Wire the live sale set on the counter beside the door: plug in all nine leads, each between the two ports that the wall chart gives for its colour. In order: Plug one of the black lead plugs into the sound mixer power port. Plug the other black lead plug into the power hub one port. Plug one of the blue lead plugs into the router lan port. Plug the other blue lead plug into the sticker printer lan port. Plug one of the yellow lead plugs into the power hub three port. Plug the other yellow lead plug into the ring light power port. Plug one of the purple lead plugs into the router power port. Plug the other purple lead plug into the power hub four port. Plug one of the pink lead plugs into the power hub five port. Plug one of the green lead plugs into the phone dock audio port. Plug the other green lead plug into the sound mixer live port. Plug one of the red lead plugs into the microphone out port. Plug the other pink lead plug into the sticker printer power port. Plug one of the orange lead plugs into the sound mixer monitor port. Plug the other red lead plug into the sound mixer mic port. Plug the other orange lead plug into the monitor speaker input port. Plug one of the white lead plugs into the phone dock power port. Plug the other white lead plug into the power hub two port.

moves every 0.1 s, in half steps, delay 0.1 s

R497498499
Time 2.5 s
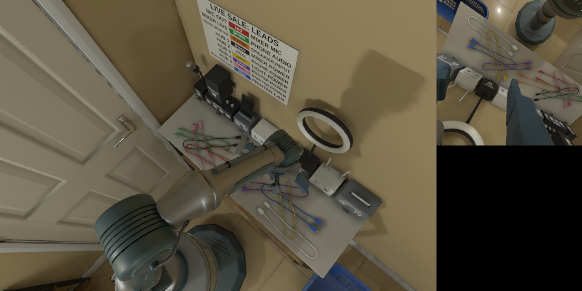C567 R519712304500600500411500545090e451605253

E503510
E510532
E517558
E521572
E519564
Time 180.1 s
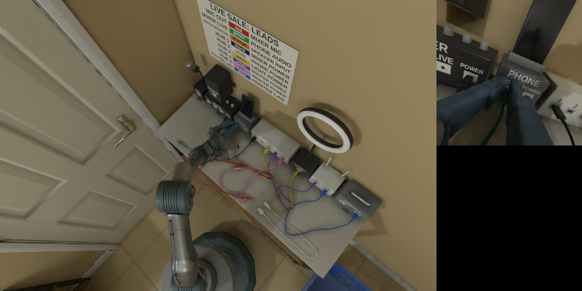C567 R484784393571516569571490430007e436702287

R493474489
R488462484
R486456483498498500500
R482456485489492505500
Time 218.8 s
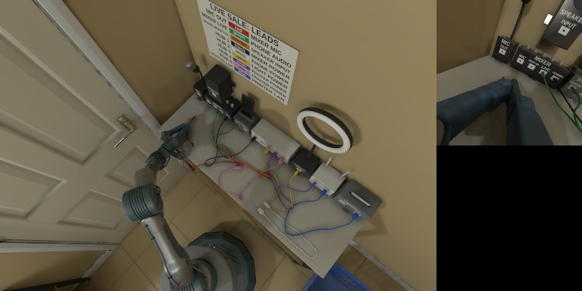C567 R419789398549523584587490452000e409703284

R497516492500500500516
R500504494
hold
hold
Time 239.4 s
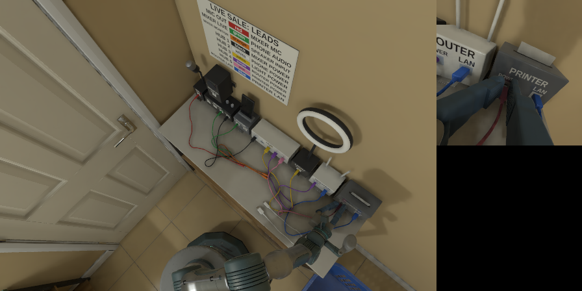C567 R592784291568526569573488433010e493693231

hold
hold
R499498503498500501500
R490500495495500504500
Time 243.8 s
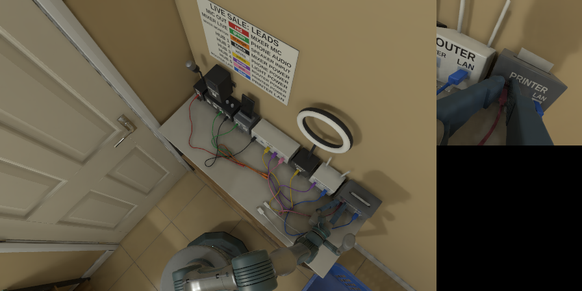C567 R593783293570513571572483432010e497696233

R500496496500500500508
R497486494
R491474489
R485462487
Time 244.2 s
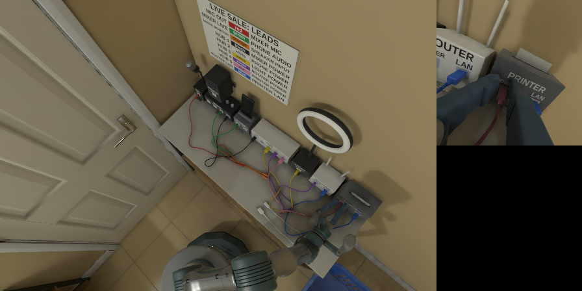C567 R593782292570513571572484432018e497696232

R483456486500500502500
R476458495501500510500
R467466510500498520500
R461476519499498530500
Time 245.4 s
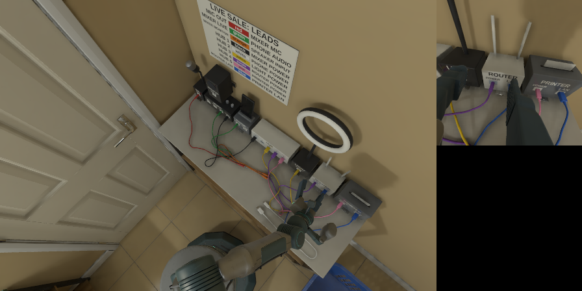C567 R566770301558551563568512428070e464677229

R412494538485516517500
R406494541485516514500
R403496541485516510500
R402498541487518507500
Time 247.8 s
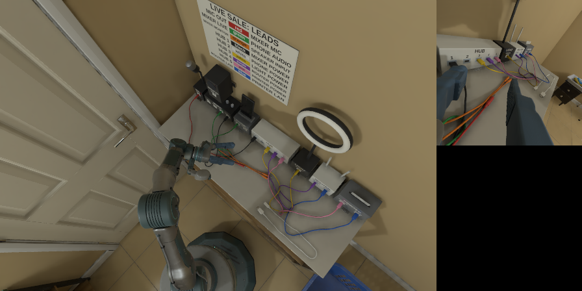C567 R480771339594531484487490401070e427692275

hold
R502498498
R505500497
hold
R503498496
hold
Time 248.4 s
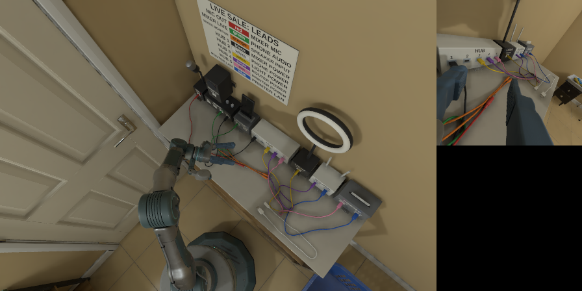C567 R481771339594531484487490401070e428692276

hold
R498506512526506511460
R493516525553514523460
R490538536564520528460
R487560539561522528475
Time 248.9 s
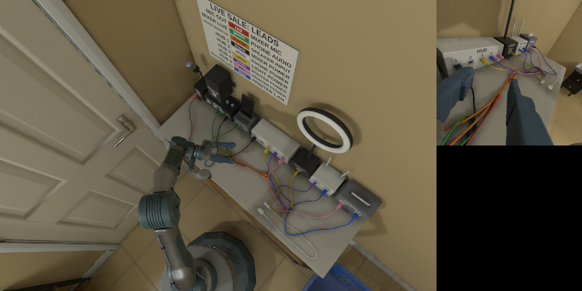C567 R480773342590541486482506402049e428691274

R487566535550522525500
R492554523538520521500
R495530510522512512500
hold
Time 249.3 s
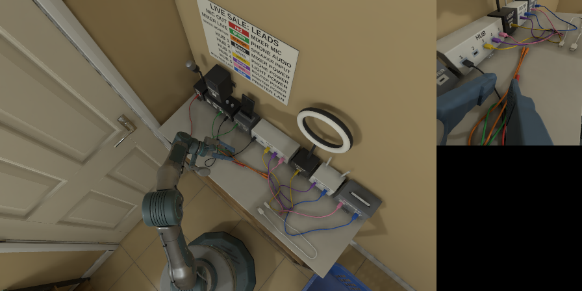C567 R477785349580560491464536414024e430693277

hold
hold
hold
hold
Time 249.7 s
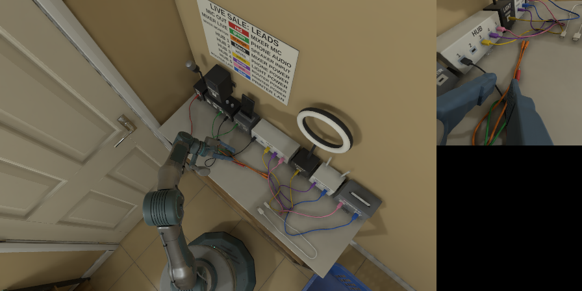C567 R477787349578562492461538416024e431693277

R504514501
R506528503
R504528501
R501516496
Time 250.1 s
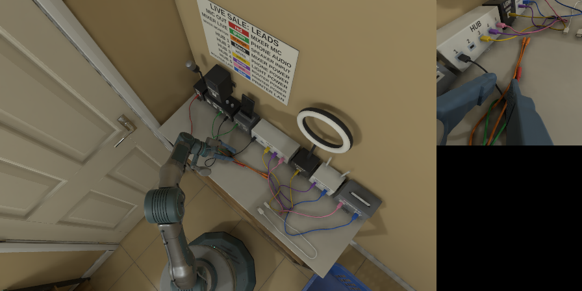C567 R478791350578562492461537416024e431694279

R500510494501500501500
R497508492
R491504483
R485500475
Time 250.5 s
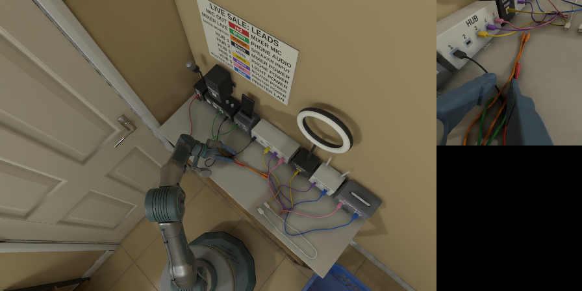C567 R477794349578562492461538416024e431695280

R480498463
R480498460
R487490469
R498480487
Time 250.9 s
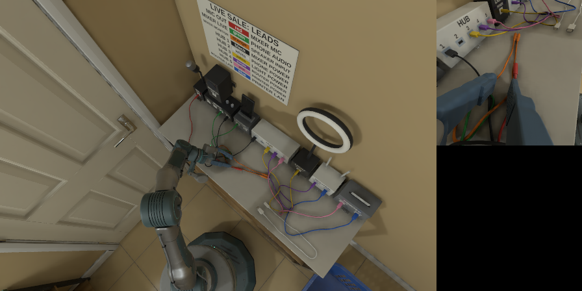C567 R473793343578562492462538416024e429692276

R503466497
R501462499497500500521
R504470498486496498500
R510482498473490494500
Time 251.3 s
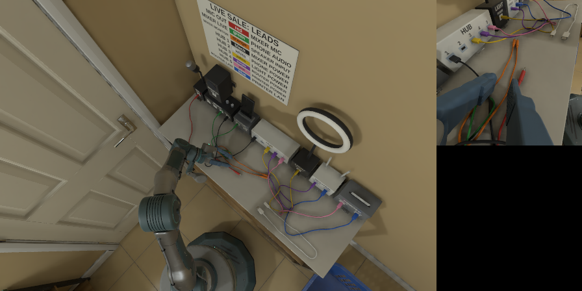C567 R473787342578562492462536415024e429690273

R511490497467488493500
R511490498466490492500
R512488496465490491500
R512488497466488492500
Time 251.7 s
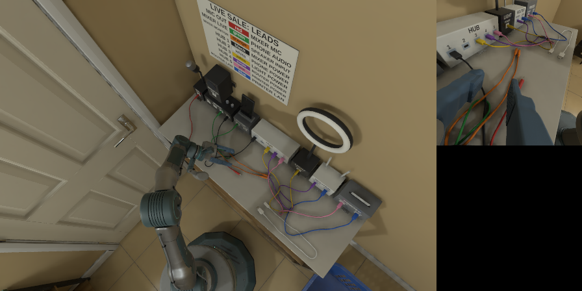C567 R476785342582555484470517406045e429692276

R512488496467488493500
R512488497466490492500
R512490499465490493500
R510490498469490493500
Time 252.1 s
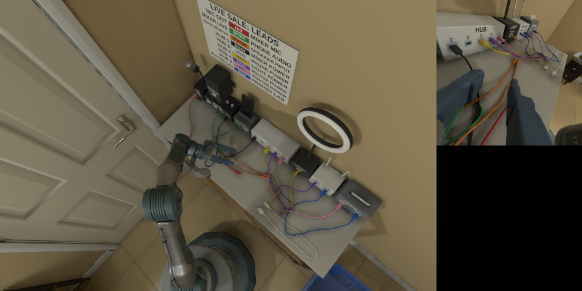C567 R478783342586546478478494403045e428696280

R506492498480492496500
hold
hold
hold
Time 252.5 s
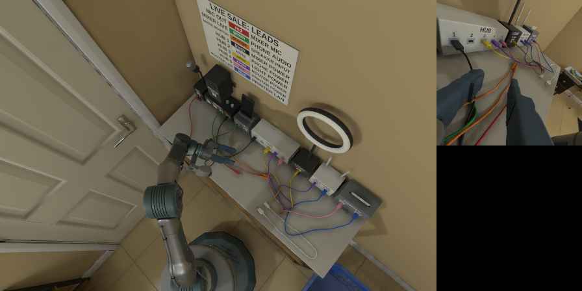C567 R479783342588541476482482403045e428698283

R506498473504524491495
R509498447508548483500
R510510443506554483500
R506516454502546484500
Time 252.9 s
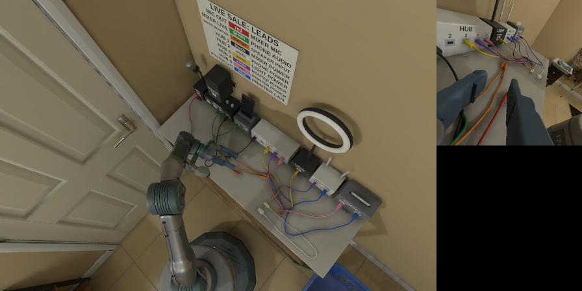C567 R480783336584536460461488409040e429701286

R502512471499528490500
hold
hold
hold
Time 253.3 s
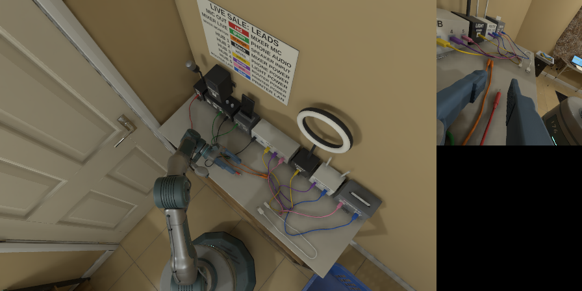C567 R481785331578531446446490416040e432706291

R510518497500500500477
R517534495
R517538494
R509530494
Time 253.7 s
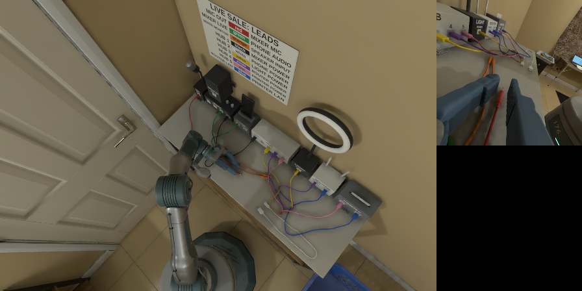C567 R483790331578531446446490417017e433708293

R503522495
R501516498500500502483
R501510498
hold
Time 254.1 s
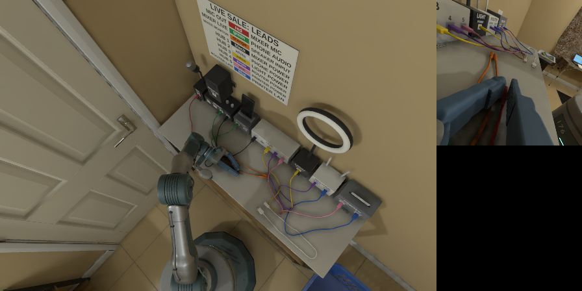C567 R484794331578531446446491416008e433710295

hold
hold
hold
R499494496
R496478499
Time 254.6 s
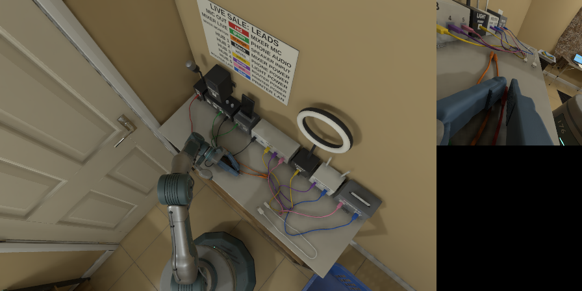C567 R484794331578532446446491416007e434711295

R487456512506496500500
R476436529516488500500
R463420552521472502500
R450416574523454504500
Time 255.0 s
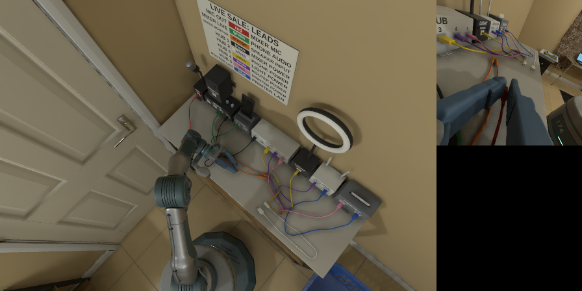C567 R481786334580534450449494414008e432706291

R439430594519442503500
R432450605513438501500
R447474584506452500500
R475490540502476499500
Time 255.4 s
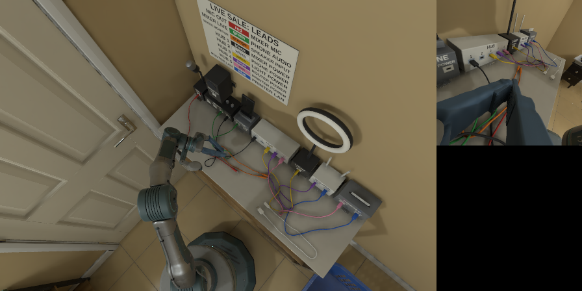C567 R468772352590541487484505401000e423697281

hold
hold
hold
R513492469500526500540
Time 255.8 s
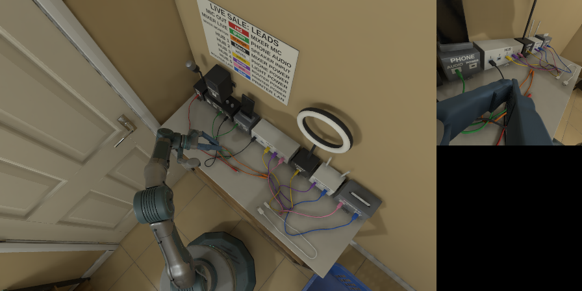C567 R465771358591540497494506400000e421696280

R528492440496554501540
R541516416485574499540
R544542407476578498540
R534552422473568498530
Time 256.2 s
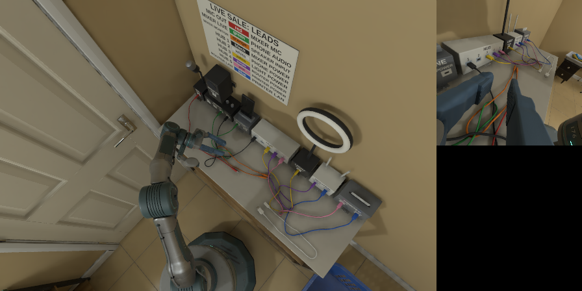C567 R470772348586540468464502407040e425701286

R521544446478552499500
R508526470487530500500
hold
hold
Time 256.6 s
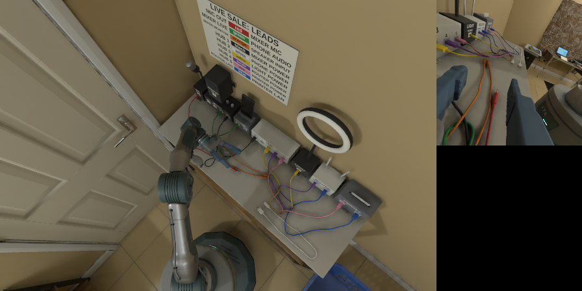C567 R475781336567532433432490427070e433713297

hold
R522482494515492500460
R541468490531482497460
R563468482539478497460
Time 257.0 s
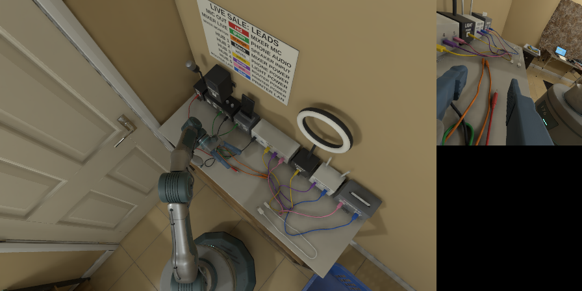C567 R476781336568534435433492426068e433711296

R578488481540476498477
R590506481540478499500
R593518479540482502500
R589528480537484506500
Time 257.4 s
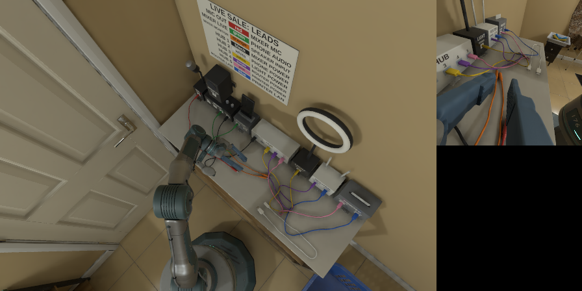C567 R492777333578547458446516418026e437695280

R580534480535484508500
R563540483530486510500
R544542488524488511500
R523540493515492507500
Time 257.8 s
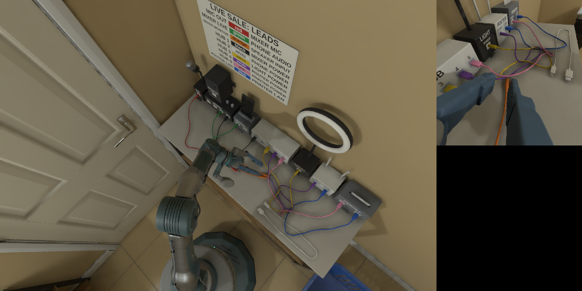C567 R508785329578559479453533418026e444688269

R508534496
R500526497
R501516496
R505508484
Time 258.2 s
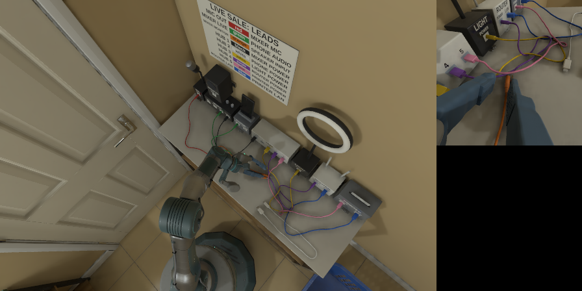C567 R511792329577562486455537419026e446688269

R508504473
R508506461
R505506455
R498506450
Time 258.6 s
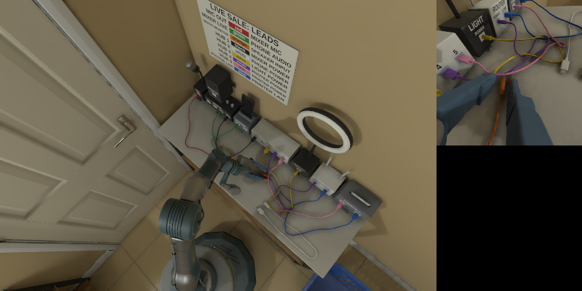C567 R512793325577562487456538419026e446687267

R494506452
R496498466
R500486484
R504474495
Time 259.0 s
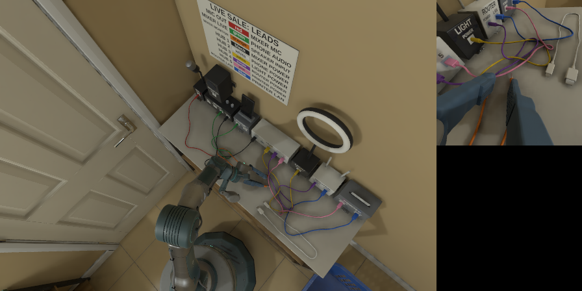C567 R511793318577562486455538419026e445684262

R501468498497500500514
R494474498486504499500
R487484497474510497500
R484490500467512496500
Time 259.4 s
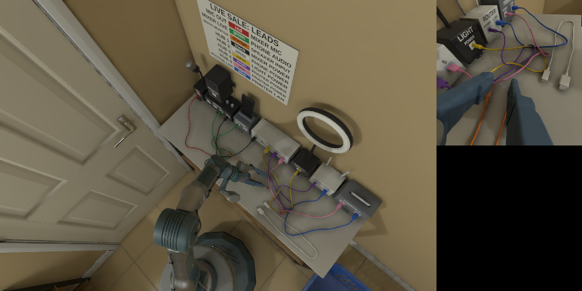C567 R511788317577562483454534418037e445683261

R484490497466512497500
R484488497466510496500
R483488498465510497500
R483490497465512495500
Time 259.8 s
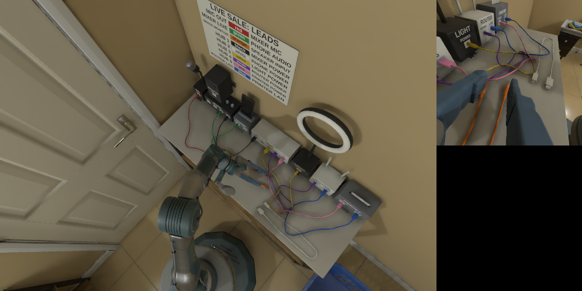C567 R508786317576553463448515416040e445689271

R485490498466512495500
R485488497466512496500
R484488498469510497500
R490492499480506497500
